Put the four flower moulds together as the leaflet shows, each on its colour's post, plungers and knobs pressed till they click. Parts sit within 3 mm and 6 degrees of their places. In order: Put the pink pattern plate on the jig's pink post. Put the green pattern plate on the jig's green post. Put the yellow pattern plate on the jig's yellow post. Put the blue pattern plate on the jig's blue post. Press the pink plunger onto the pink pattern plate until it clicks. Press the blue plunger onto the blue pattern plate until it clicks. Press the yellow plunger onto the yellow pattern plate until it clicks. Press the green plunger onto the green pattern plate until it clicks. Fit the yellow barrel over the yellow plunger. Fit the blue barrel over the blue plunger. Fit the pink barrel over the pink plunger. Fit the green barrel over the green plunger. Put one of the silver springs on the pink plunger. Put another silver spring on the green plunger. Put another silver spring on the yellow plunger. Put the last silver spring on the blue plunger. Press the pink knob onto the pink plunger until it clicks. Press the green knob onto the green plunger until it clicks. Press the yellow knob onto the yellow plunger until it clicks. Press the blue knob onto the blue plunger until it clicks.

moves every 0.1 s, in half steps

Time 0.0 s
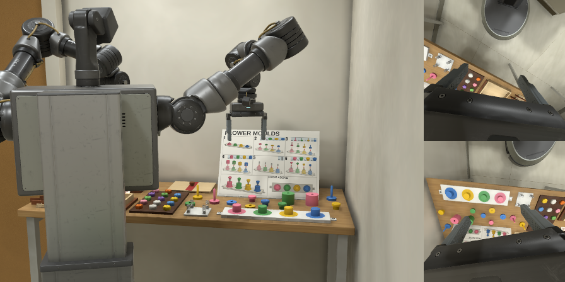C510 R526570663500600500401500486110e551485608 L418572636500600500401500486110e359481640

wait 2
R502502498
R505504495502498502500
R510506492501496504500
R515510487501496504500
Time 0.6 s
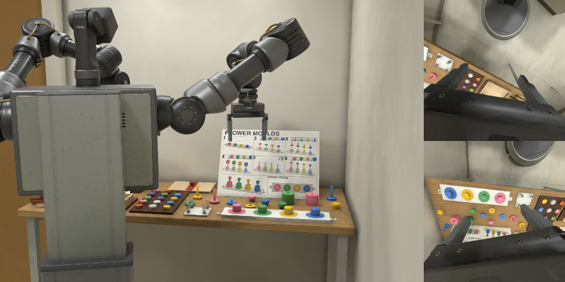C510 R527571662499600500401499485110e552486607 L418572636500600500401500486110e359481640

R520514484503494507500e520520474
R518520481502492509500
R516526481504488511500
R515532479504486511500
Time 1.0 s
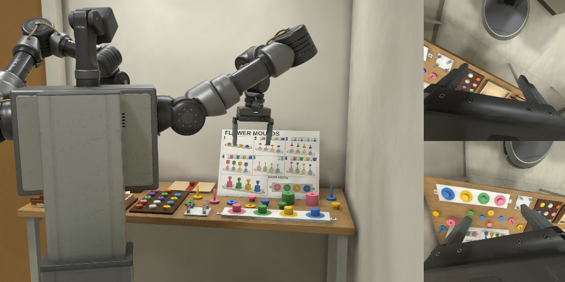C510 R530574659494600501402494481110e557492601 L418572636500600500401500486110e359481640

R513538478506484511500
R507544479505480513500
R496550481505476515500
R487556483506472518500
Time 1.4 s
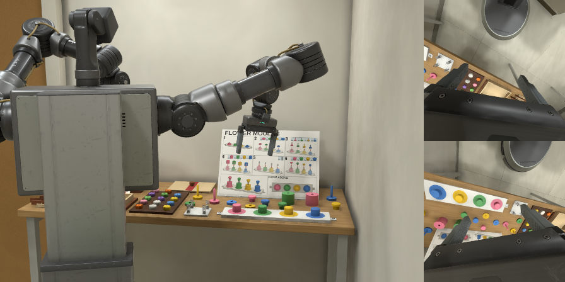C510 R532583655483599504407485467110e564504595 L418572636500600500401500486110e359481640

R476560487508468518500e528578484
R465562490508462518500e528592496
R452562496510458519500e520594510
R440562502512452519500e514590519
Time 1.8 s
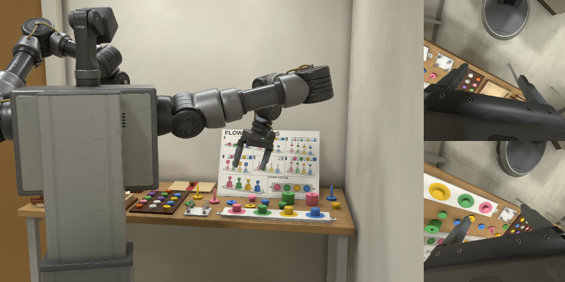C510 R526595653470595503420477444110e569520594 L418572636500600500401500486110e359481640

R428558509515448517500e507590534
R417554513515444516500e502588549
R411546516517440514500e494578558
R407540515520436512500e486568566 Le502500500
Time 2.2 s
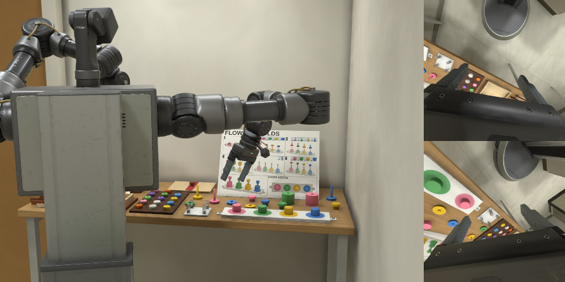C510 R511605655459591499449476417110e570537602 L418572636500600500401500486110e359482640

R406530517522432511500e482554576
R408522519523432507500e473540586
R410516518523428505500e466530591
R419510517524430501500e462512590
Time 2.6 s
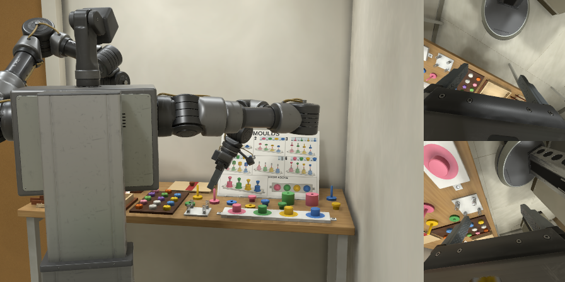C510 R493611658455589492494488401110e565546618 L418572636500600500401500486110e359482640

R427504517525428499500e459496587
R437500517526430495500e454486588
R448496515524432491500e452474582
R460494516525436489500e453462574
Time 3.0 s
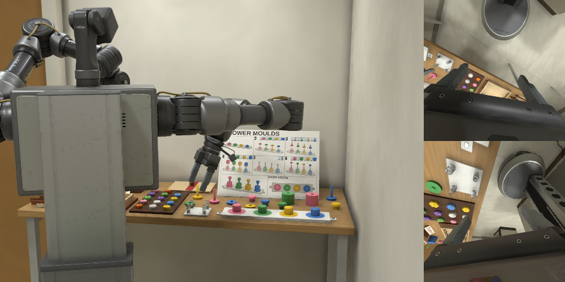C510 R480611661462592487541504409110e556544635 L418572636500600500401500486110e359482640

R472490516523438487500e453452566
R480488518522442484500e454446560
R490486518520446482500e452444553
R498484520518452481500e456446544
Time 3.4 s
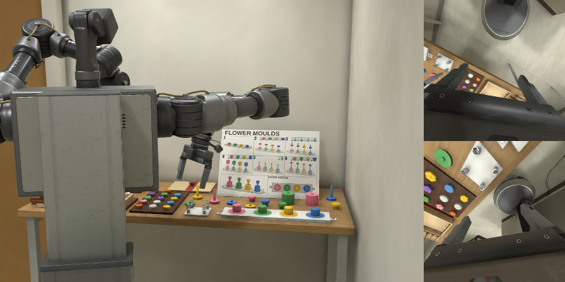C510 R476609665477597489574510433110e546534647 L418572636500600500401500486110e359482640

R502482519516456483500e460442534
R506484520514460483500e465442527
R510482519514464483500e467448521
R513482517512470484500e470454516
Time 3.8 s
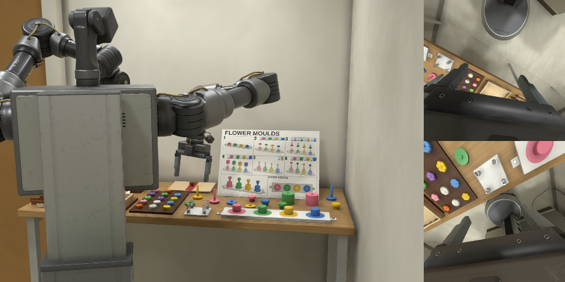C510 R477606669490599495590507458110e539523653 L418572636500600500401500486110e359482640

R512484513509476486500e477462511
R510488512506482489500e480466508
R509490508506488491500e485476505
R505494507503492495500e493484503
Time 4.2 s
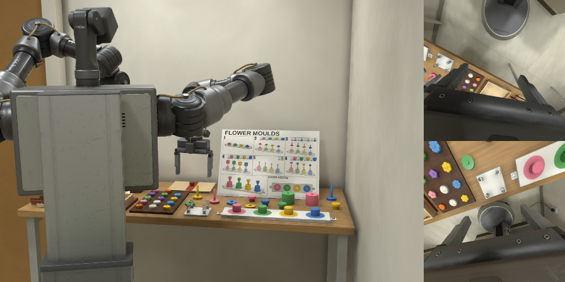C510 R479604671498600499595501470110e535516654 L418572636500600500401500486110e359482640

R503496503
hold
hold
hold
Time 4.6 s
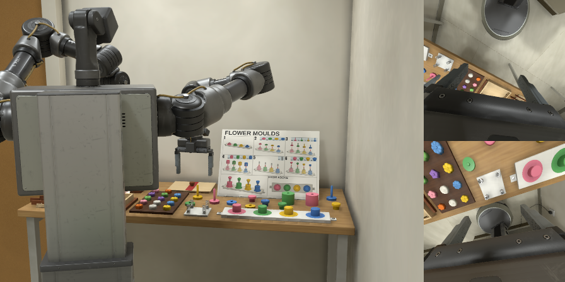C510 R480603672500600500596500472110e535515655 L418572636500600500401500486110e359481640

B500500498
B500500488
B500500472
R502500498 B500500460
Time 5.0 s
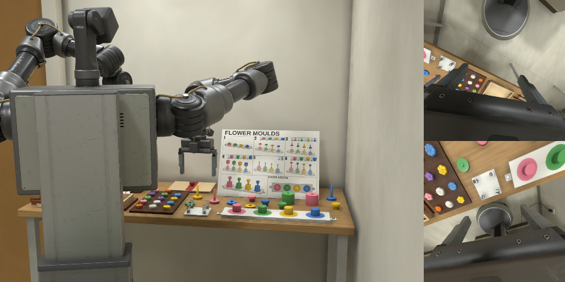C510 R485603668500600500594500467110e538515650 L421572636500600500400500491110e361482642

B500500462
B500500477
B503500488
R491498502 B511500484
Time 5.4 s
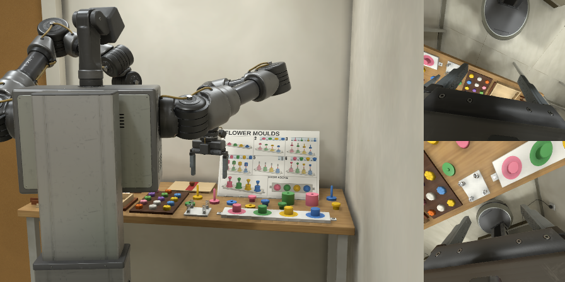C510 R493603663499600500592501461110e545515641 L427572635500600500400500497110e368482646

R493500503 B520499468
B528499451
R510506502 L509502504 B534498440
B540498431
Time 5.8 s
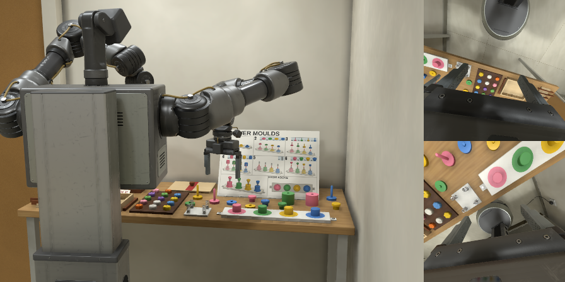C510 R508603663500600500585500448110e555515634 L439572645500600500401500512110e380482662

R502500498 B542497427
B543497425
L500500500 B541497428
L502500498 B538498435
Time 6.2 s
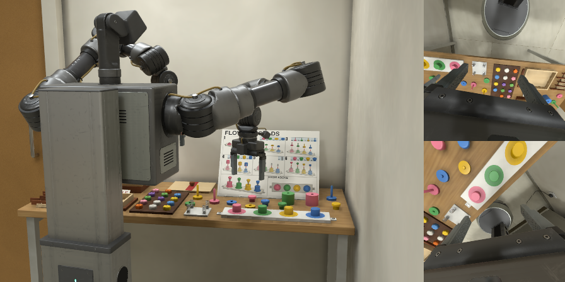C510 R530603659500600500572500431110e569516620 L458572655500600500406500533110e405481684

B532498445
B525499456
B516499471
R494496499 B508499487
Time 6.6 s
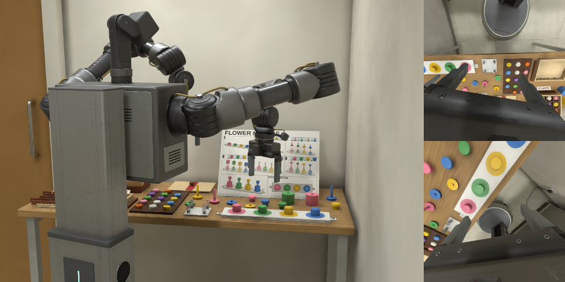C510 R541603655499600500564500423110e577516610 L470572659500600500410500543110e422482695

R494496501 L494498499
hold
hold
hold
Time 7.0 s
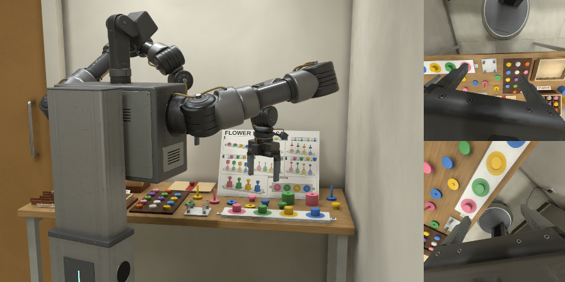C510 R540603655500600500564500423110e577515610 L469572659500600500410500543110e423481696

hold
R516500493e503494484 L477500520502488498460 B500500500
R532500484e505486468 L450500540504478499460
R551498474e511492447 L428500560505466497460
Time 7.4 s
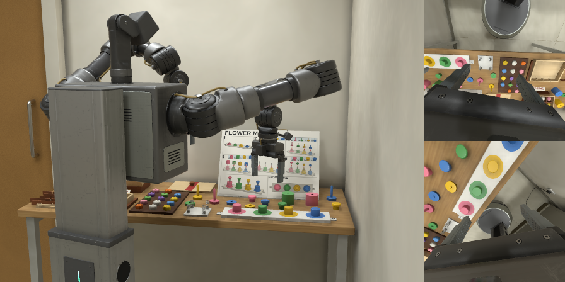C510 R545603653500600500564500423110e577514607 L464572664500600502406500535095e419481699

R557498471 L420500567507462497460
R553500474 L415498572506460499470
R537500481 L417498572508460500500
R519500490 L415500572508460500500
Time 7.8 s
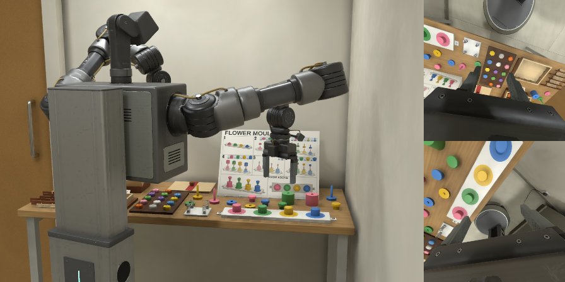C510 R554603648499600500564500423110e580516598 L448572678501600507400500508057e403481708

L413500573508458500500e412496528
L411500573508458502500e409496523
L413498573508458502500e408496517
L415500572507460504500e409486503
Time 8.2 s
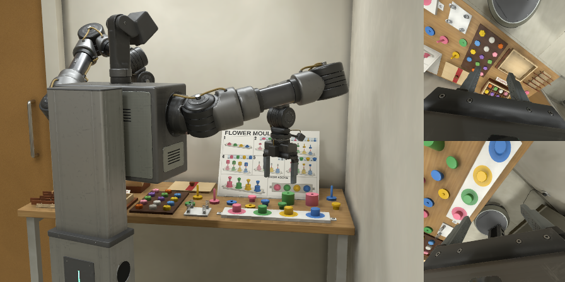C510 R554603648500600500564500423110e580516597 L430572692498599512402500480057e385480713

L415498570507460504500e410486499
L413500571507460504500e412484491
L411498571507460504500e416488490
L413498571507460504500e421494489
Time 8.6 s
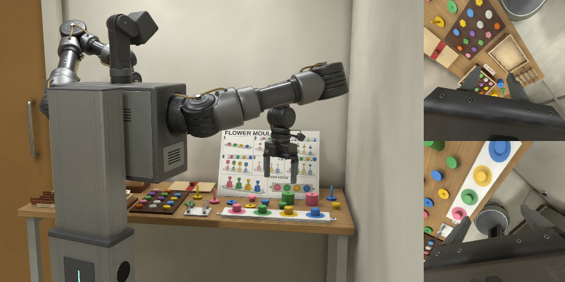C510 R554603648500600500564500423110e580516597 L413572706492599515411500454057e367478712

L413498571507458504500e426494484
L413500571507458506500e432500485
L414498569507460506500e436508492
L411498571507460506500e437518497
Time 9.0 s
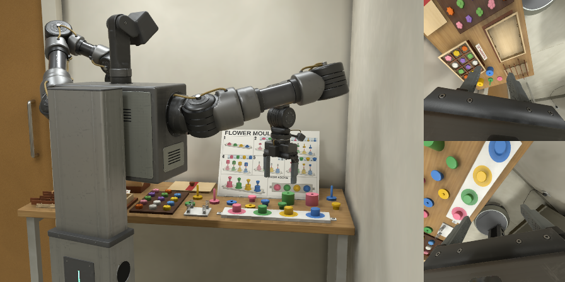C510 R554603648500600500564500423110e580516597 L396572719485598515427500432057e352478710

L411500571507460508500e446510493
L411502571507458508500e457506489
L414500569507458508500e463508492
L414504567507460508500e465518501
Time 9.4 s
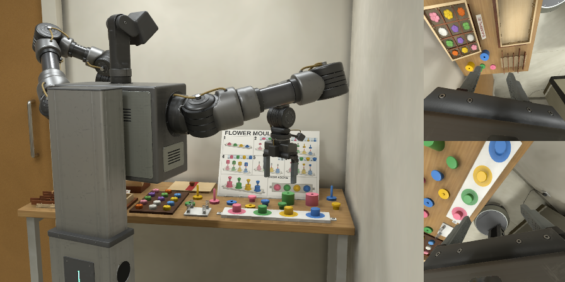C510 R554603648500600500564500423110e580516597 L379572733477596513449500414057e342480708

L414512567504460509500e470526508
L414522567504460509500e477532513
L416530566504460509500e482534517
L417542562504460509500
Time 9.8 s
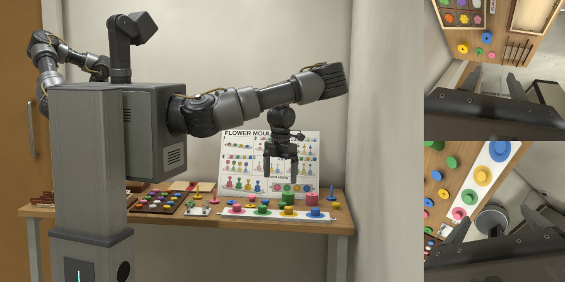C510 R554603648500600500564500423110e580516597 L364576744470595509471499404057e337486710

L422552557502458509500
L428564548502460509500
L435576543502460509500
L446588533502460509500
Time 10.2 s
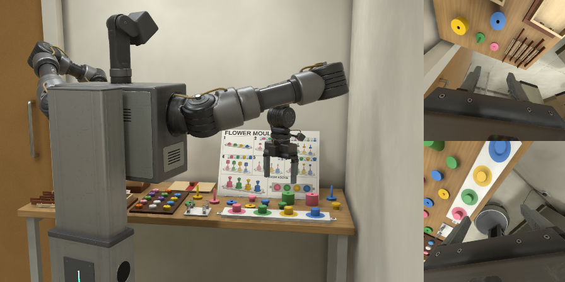C510 R554603648500600500564500423110e580516597 L348590754463593499502499400057e335497716

L456596525500460508500
L466602515500460508500
L474604507500460508500
L476608499501466506500e510584529
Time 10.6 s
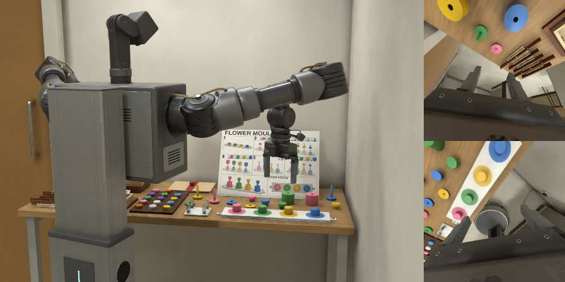C510 R554603648500600500564500423110e580516597 L342607757460591489526500403057e339511724

L475608493499476504500
L470602487500486502500
L468592487
L472570488e478558499
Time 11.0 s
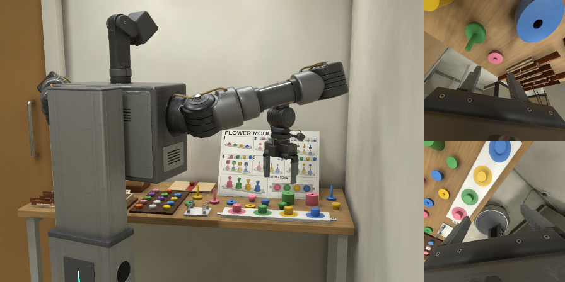C510 R554603648500600500564500423110e580516597 L336627755459590483538500407057e339526727

L481548492
L489524496
hold
L500500500
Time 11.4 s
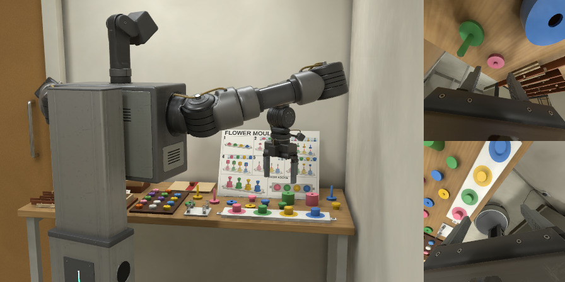C510 R554603648500600500564500423110e580516597 L333634754460590483538500407057e337532727

hold
hold
L500518500
L500534500
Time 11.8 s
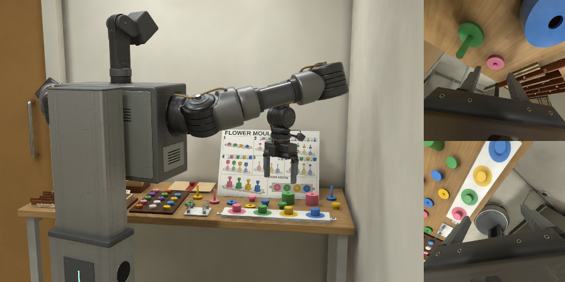C510 R554603648500600500564500423110e580516597 L334636754460590483538500407057e337532727

L500538500e505534503
L502530502500500500478e500530502
Re500498498 L500520500
L500512500
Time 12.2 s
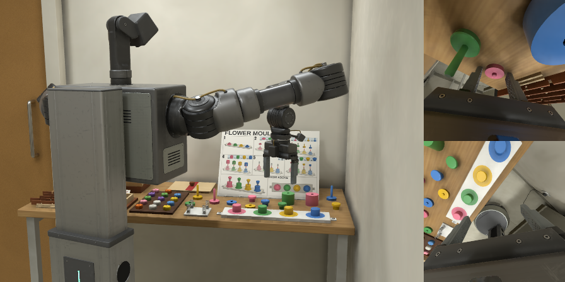C510 R554603648500600500564500423110e580516597 L334641754459590483538500407045e338538728

L500502500
hold
hold
L498502500500500500495
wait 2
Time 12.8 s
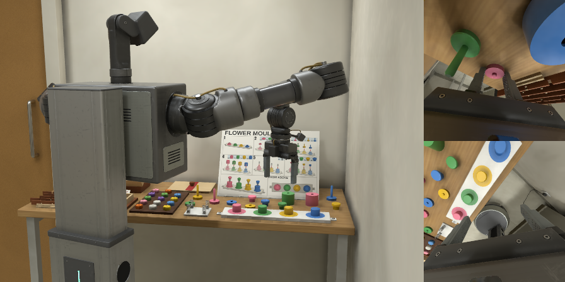C510 R554603648500600500564500423110e580515597 L334641754459590483538500407039e339537728

hold
L505470497500496500500
L518440492500488500500
L550422478502478498500
L578432460500470500500
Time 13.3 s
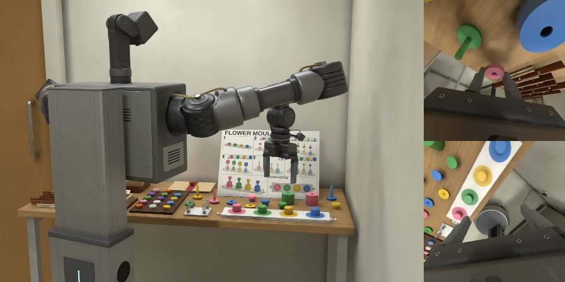C510 R554603649500600500564500423110e580515597 L338632752461590481544500410039e337532727

L601448450500466500500e535466510
L609464448498464502500e550464513
L616478445498462500500e560470515
L616486445498462500500e554486514
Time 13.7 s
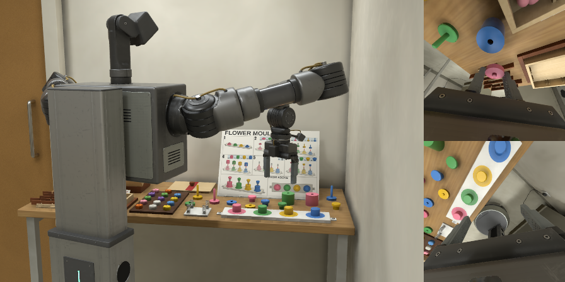C510 R554603648500600500564500423110e580516597 L358624743466590473564501423039e345526729

L618492444498464500500e561484513
L618496444498464500500e557494512
L618498446498464500500e551504511
L620500444500464498500e545514510
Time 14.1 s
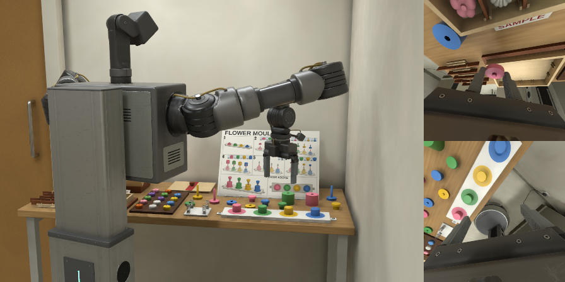C510 R554603648500600500564500423110e580515597 L381623732474590465580501440039e356524732

L620502444500464498500e547516508
L616500445498464498500e548518506
L618500448498464500500e552520507
L618500446498464500500e554520505
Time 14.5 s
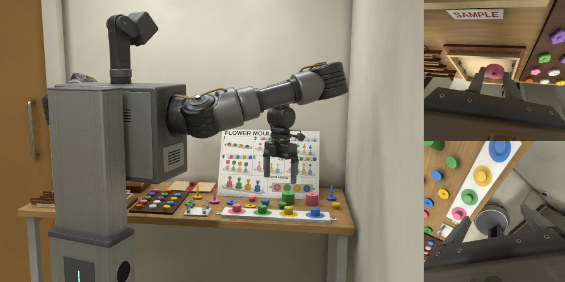C510 R554603648500600500564500423110e580516597 L404623722483590460592500461039e365528733

L620502446500464500500e554522505
L618502446500464498500
L618500448500464498500
L618500448500464498500
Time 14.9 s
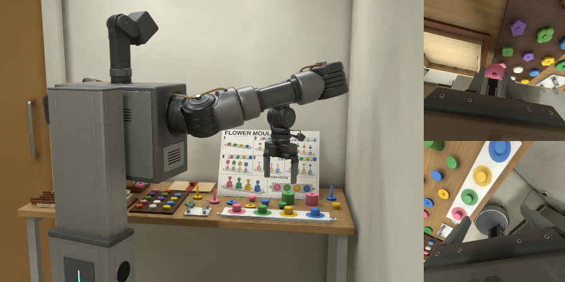C510 R554603648500600500564500423110e580515597 L427623712493590457599500484039e376533734

L617500449500464500500
L618500448500464500500
L618500448500464500500
L620500448500464498500
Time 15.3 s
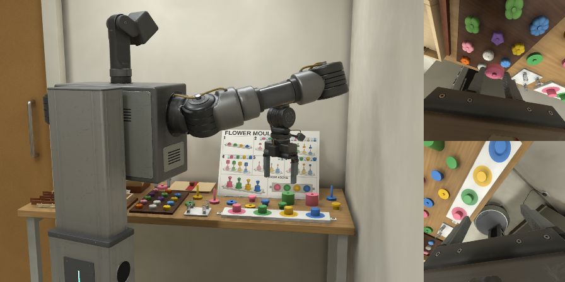C510 R554603648500600500564500423110e580515597 L450623702503590457600501508039e390538732

L617498449500464498500e573520483
L617500449500464498500
L617498449500464498500
L617500449500464500500
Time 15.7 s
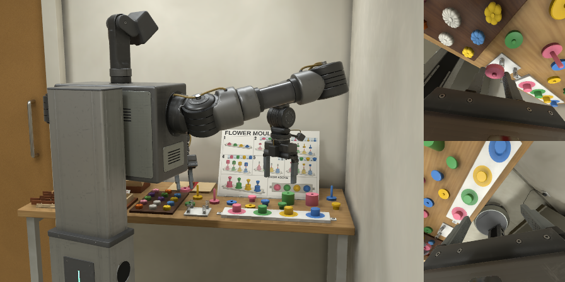C510 R554603648500600500564500423110e580515597 L473623692514590459595500532039e404543728

L617500449500464500500
L617502451500464498500
L617502451500464498500
L612502453500466498500e579512447
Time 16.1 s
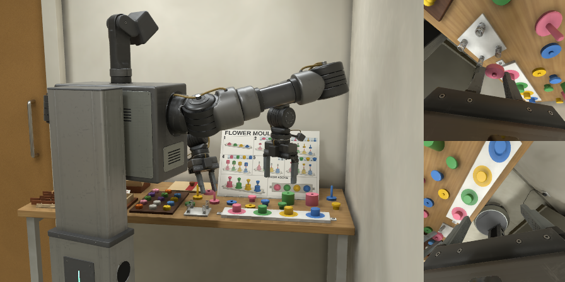C510 R554603648500600500564500423110e580515597 L496623683523590463585500553039e421547720

L604504455500468500500e580508443
L590506462500472500500e565510446
L574508471500476498500e555510454
L556512477500482498500
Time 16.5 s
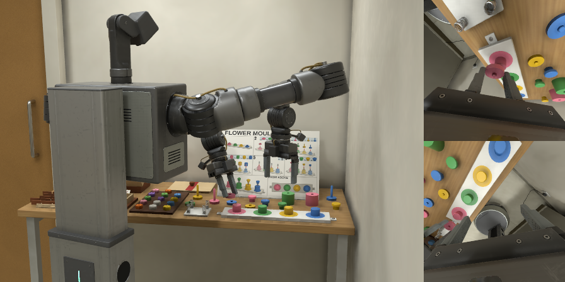C510 R554603648500600500564500423110e580515597 L514624675530590468573501569039e435549709

L534516487502488498500
L513518495
L500516500
hold
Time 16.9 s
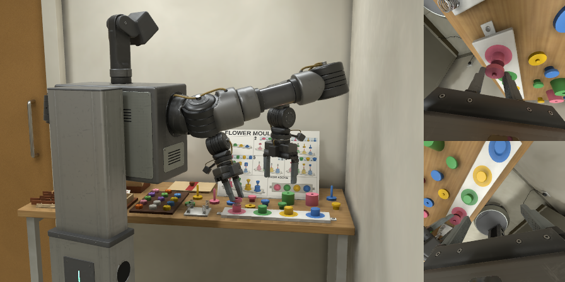C510 R554603648500600500564500423110e580516597 L519628673532590471569500573039e438551706

hold
hold
L500500500
hold
hold
L500500500
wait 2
